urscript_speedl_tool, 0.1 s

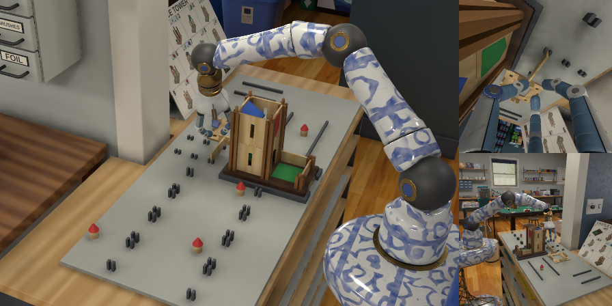R 3 892 1415, 12 95 28, -92 -1 39, 26, tips 0 -21 147, 18 11 146, -18 10 146. Base. Camera 991, 2 57 82, 100 -4 0

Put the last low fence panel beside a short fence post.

speedl(in_tool([0.002, -0.002, 0.028, 0.00, 0.00, 0.00]), a=5)
rq_move(209)
set_thumb([0.000, 0.000, 0.000])
set_index([0.000, 0.000, 0.000])
set_middle([0.000, 0.000, 0.000])
set_base([0.000, 0.000, 0.00])
